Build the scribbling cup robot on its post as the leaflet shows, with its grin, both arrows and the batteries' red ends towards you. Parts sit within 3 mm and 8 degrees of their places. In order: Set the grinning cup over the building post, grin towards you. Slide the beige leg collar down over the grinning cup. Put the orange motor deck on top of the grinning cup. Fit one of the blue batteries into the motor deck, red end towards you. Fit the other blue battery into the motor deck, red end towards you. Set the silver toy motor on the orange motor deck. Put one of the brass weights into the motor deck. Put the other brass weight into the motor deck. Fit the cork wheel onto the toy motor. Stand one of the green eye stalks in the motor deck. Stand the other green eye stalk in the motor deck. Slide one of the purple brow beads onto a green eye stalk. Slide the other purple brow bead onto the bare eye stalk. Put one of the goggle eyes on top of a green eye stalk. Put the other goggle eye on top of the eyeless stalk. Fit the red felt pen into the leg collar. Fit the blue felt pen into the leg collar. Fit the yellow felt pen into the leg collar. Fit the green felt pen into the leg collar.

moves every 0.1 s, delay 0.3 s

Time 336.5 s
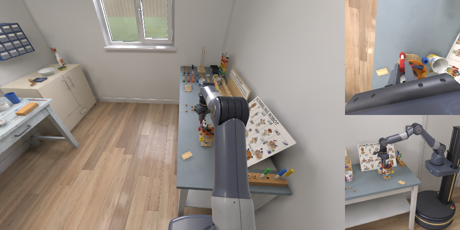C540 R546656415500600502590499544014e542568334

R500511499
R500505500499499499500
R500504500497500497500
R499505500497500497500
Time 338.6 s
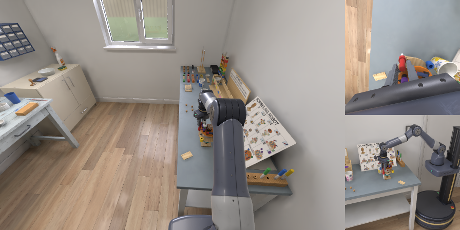C540 R546662415500600502590499544024e542570336

R501478499
R503470497
R506462494500502500506
R514459487500505500500
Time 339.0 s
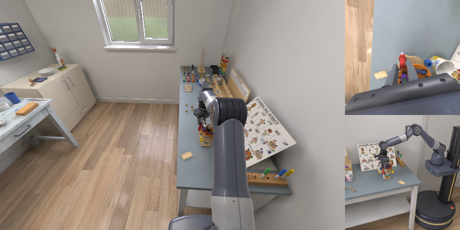C540 R546657416500600502590499544024e542568334

R523462480500509500500
R531473473500512500500
R536485468500513500500
R539495466499514500500
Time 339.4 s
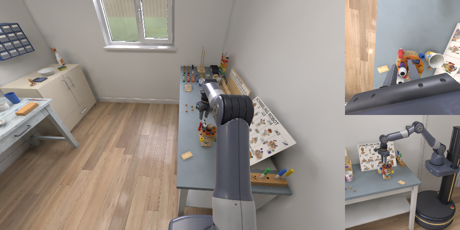C540 R552639411500600502593499537030e544560327

R539500466499515500500
R539502466500515500500
R540503464500515500500
R539503465500514500500
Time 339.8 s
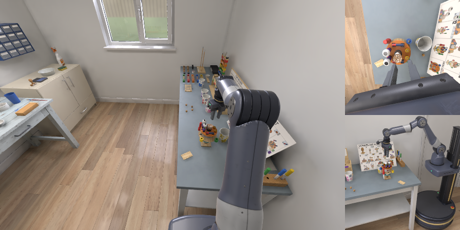C540 R566636399500600502598499520030e550552317

R539503465499514500500
R540502465499515500500
R540502465500515500500
R539503466500515500500
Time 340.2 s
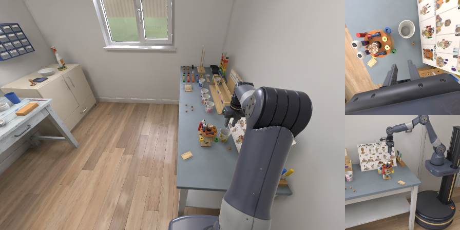C540 R583637384500600502600500498030e556547308

R539503466499515500500
R539503465499515500500
R539503465500515499500
R538502466500514499500
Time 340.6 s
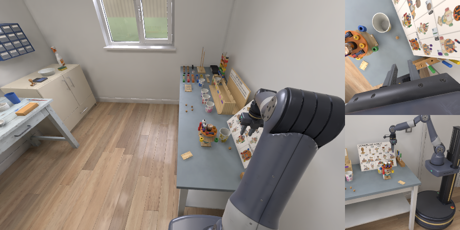C540 R600638369500600501597500475030e562545301

R540502465499515500500
R539504466499515500500
R538507466500514500500
R536512468500513500500
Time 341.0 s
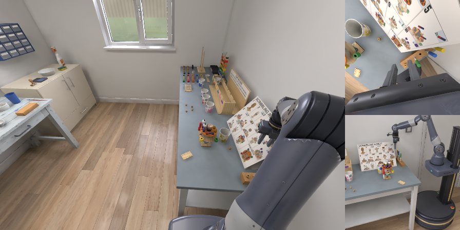C540 R619640352500600501588500452030e568544295

R532518472500512500500
R523524481500509499500
R513527488500505499500
R505523495499502500500
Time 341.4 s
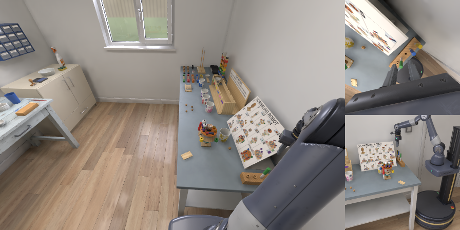C540 R635645339499600501576501435030e576547292

R501516498
R499508500
hold
hold
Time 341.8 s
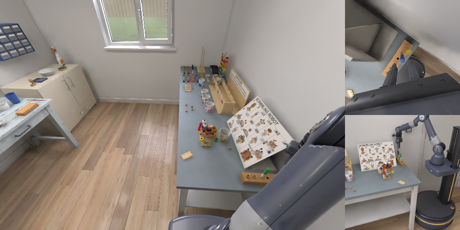C540 R639654336500600500573500431030e581550294

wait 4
R499500500
hold
hold
hold
R498507499
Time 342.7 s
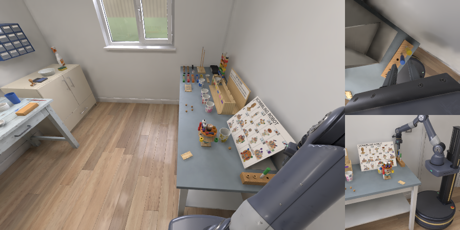C540 R639656336500600500573500431030e581550294

R496515498
R497521499501501500500
R499523499
R500517499
R499509500
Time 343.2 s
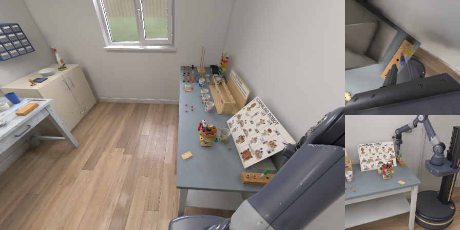C540 R638660336500600500573500431030e583552295

hold
R499500499
R500500499500500500470
hold
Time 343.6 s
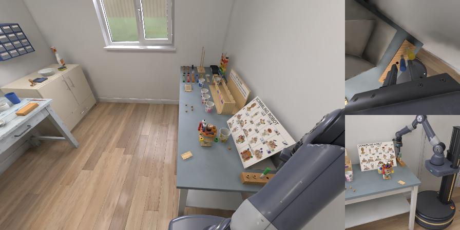C540 R638667336500600501572501431030e585554297

hold
hold
hold
hold
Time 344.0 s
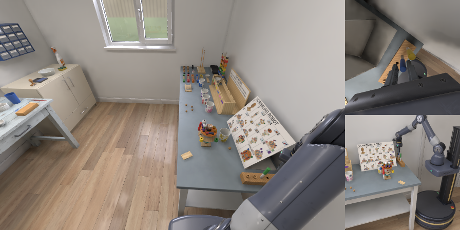C540 R638667335500600501572501431015e585554297

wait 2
R499490500
R499480500
R499474499
R499471499
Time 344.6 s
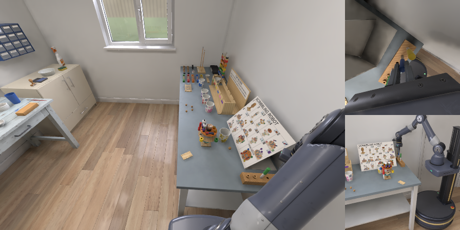C540 R638667335500600501572501431014e584553296

R498463502
R495457505
R489453511
R483454518499500500500
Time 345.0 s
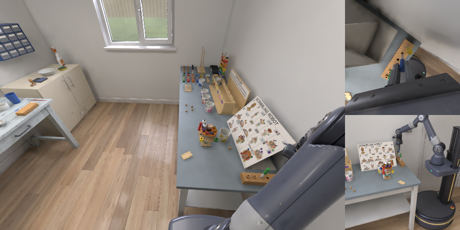C540 R637655335500600501572501431014e579548293

R477461526
R472469533500500499500
R468477537
R466484539
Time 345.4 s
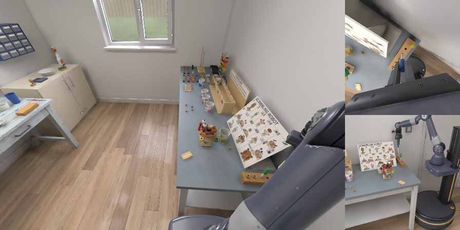C540 R631633344500600500572500431014e571544291

R464491541
R464495541
R464498541
R465501541500500500500
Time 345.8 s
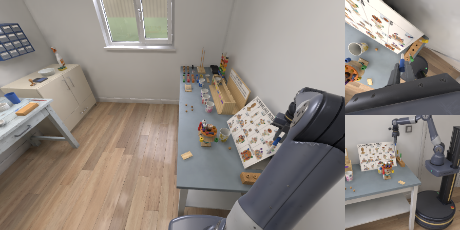C540 R618626358501600500572499431014e565544297

R464503541
R464503541
R464503541
R464504541
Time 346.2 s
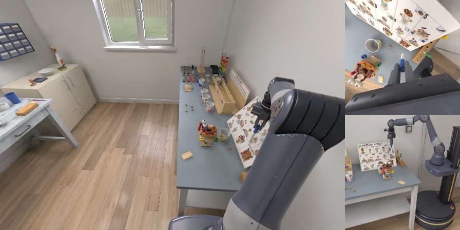C540 R600626379501600499572498431014e561547306

R465506541
R466509539
R466513538
R468516536500500499500
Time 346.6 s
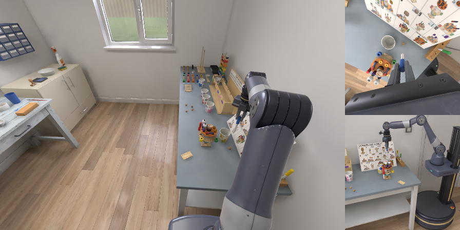C540 R587628395501600499572498431014e557555318

R476520527
R485522517501500500500
R494516507
R498509502
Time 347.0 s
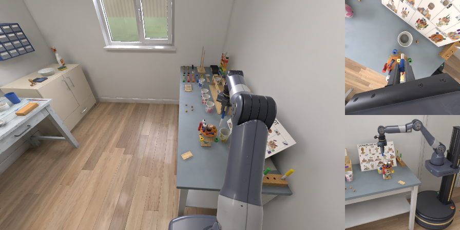C540 R573634411502600498572497431014e553566331

R500503499
hold
hold
hold
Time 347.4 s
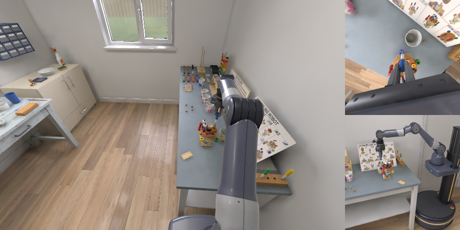C540 R570641414502600499572498431014e552568333

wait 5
R500504500501500501500
R500509500
R500512500501500501500
R500513500501500500500
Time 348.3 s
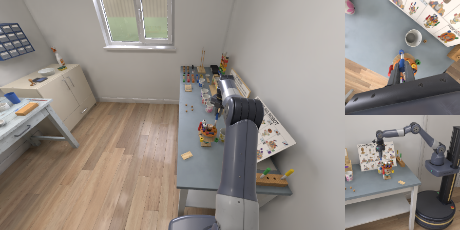C540 R570641414501600499572499431014e552568333

R501517499
R500522499
R500524499
R500524499
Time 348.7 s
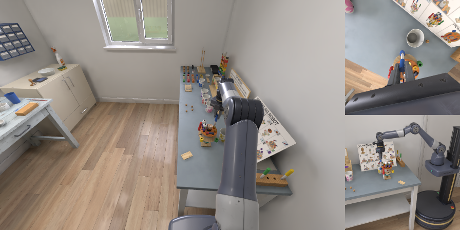C540 R570648415501600500572500431014e553569333

R501522499
R501521499
R500514499
R500507499
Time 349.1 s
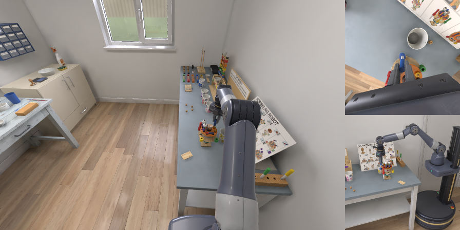C540 R570657415501600500572500431014e553572336

R501504499498500502500
R501504500497500504500
R501507500497500504500
R501508499
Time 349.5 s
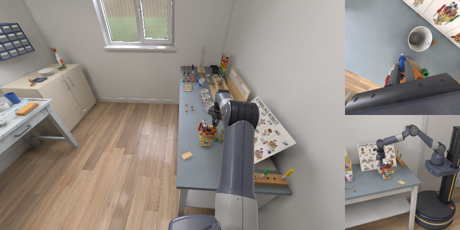C540 R570663415500600499572500431014e554575337

R501511499499500501500
R500512499
hold
R500512499
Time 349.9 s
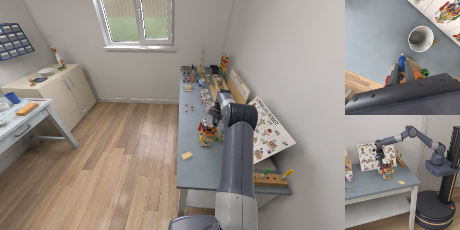C540 R571664415496600497572501431014e555578339

hold
hold
R500505498501500498500
R499498497502500497500
R499497497503500497500
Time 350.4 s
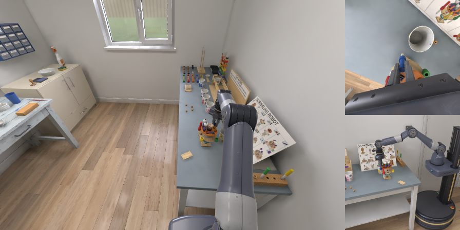C540 R571664416496600497572501431014e555578340

R499497497503500497510
hold
hold
R500499499
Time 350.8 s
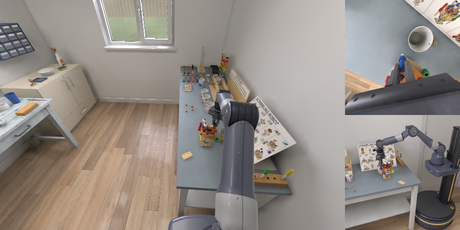C540 R570663414500600500572500431024e554574337

R500498499
R500494499
R500488499
R500483499500500499500
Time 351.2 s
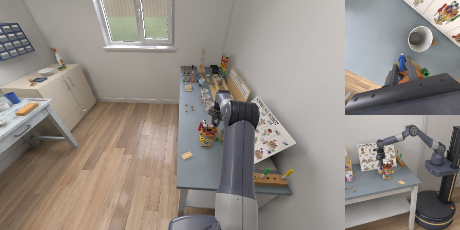C540 R570662414500600500572500431024e554574336

R501479498
R507474493
R514471485501502500506
R523471476502503499500
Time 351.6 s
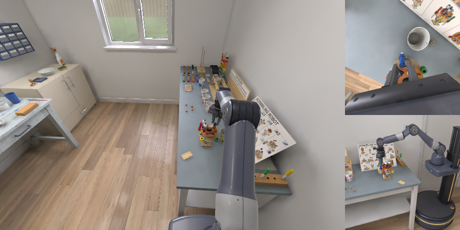C540 R570655414501600500572499431024e553571335

R530474468501504498500
R535478464501504498500
R535481464502504499500
R536483463502505498500
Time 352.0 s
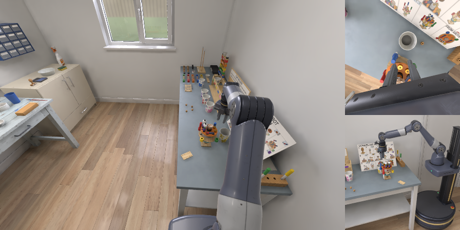C540 R581643403503600502569500427030e556561326

R535485462501505498500
R536486462501505498500
R537487462501504498500
R537487462501504498500
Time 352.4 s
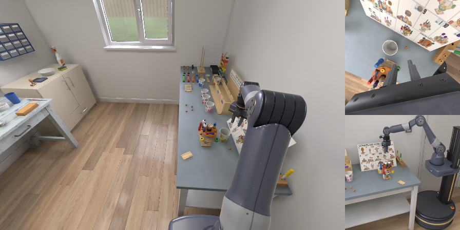C540 R595637389505600505564500423030e560551313

R537487461501505498500
R536489462501505497500
R536490463501505497500
R537492462501505498500
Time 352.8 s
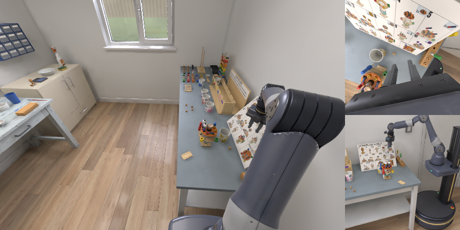C540 R613631371509599506558500418030e563545302

R537495462502505498500
R537500461501505498500
R535504462501504497500
R535512464501504497500
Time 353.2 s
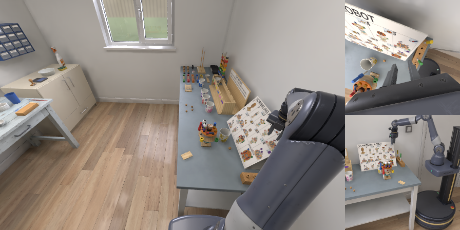C540 R629629355513599508552501414030e566542293

R531520468501504498500
R527531473500504498500
R520537479500503498500
R512541487
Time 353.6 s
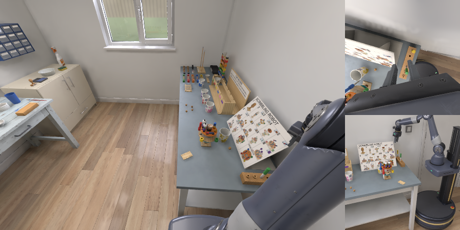C540 R643635340516598509546501411030e571543288

R506537494
R502528498
R500518499
R499508499
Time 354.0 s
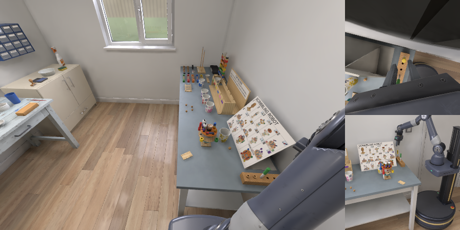C540 R648650335517598509545500410030e579547290

hold
R499499500
hold
hold
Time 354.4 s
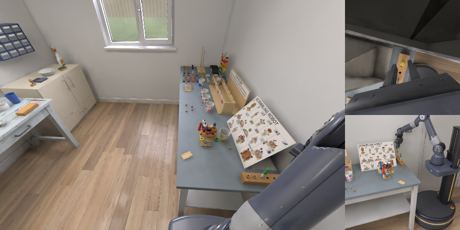C540 R648655335518598508544500410030e581548291

hold
hold
hold
R499500500
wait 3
R498507499501500500500
R497515499
R497521499
R498522500
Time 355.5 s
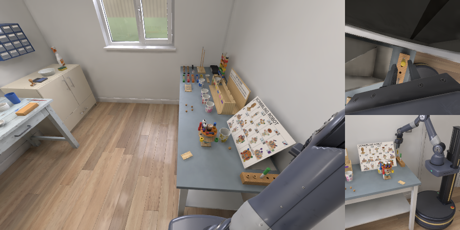C540 R648657335518598509545500410030e581549291

R500517500
R500509500
hold
hold
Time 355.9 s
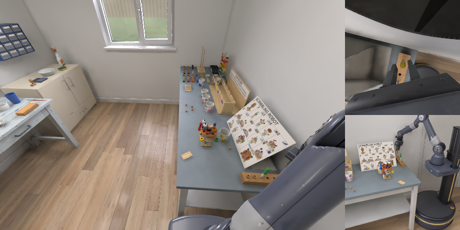C540 R647665335518598509544500410030e584552294

R499500499500500500470
hold
hold
R500499500
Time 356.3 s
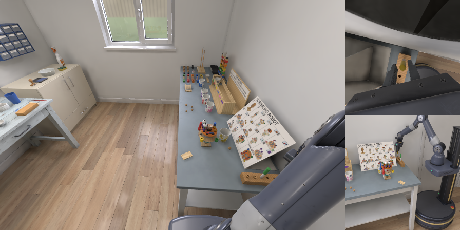C540 R647666335518598509544500410027e584552294

hold
hold
hold
hold
